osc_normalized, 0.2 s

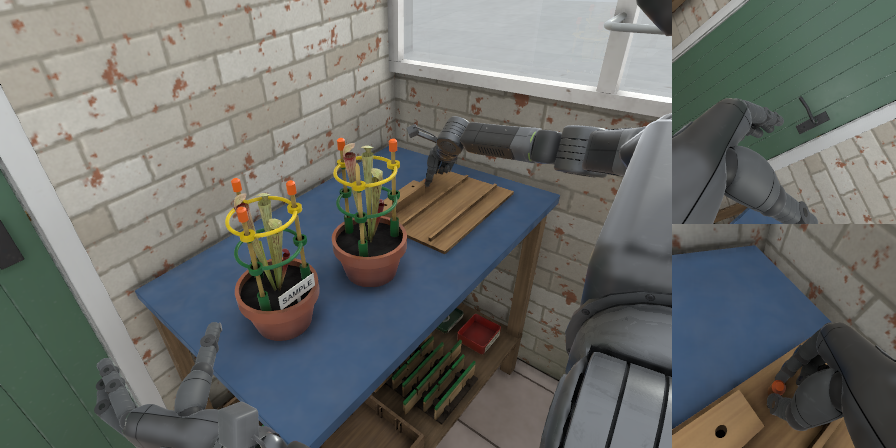R 580 -610 30, 26 10 -96, 37 -93 0, 5, tips 15 32 124, 16 59 126, 6 44 74, -10 41 65, -22 39 59. L 448 305 305, 81 -57 8, -58 -81 10, 96, tips 15 12 123, 21 -106 124, 4 -106 125, -13 -107 122, -28 -104 102. Base. Camera 73 434 679, 53 -63 -56, -80 -59 -9

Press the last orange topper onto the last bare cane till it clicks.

[0.001, -0.003, 0.002, 0.000, 0.000, 0.000, 1.00, 0.003, 0.015, -0.006, 0.001, -0.010, -0.004, 0.000, 0.000, -0.006, 0.000, 0.000, -0.006, 0.003, 0.000, -0.006, 0.000, 0.000, 0.000, 0.000, 0.000, 0.000, -1.00, 0.000, 0.000, 0.000, 0.000, 0.000, 0.000, 0.000, 0.000, 0.000, 0.000, 0.000, 0.000, 0.000, 0.000, 0.000, 0.000, 0.000, 0.000]
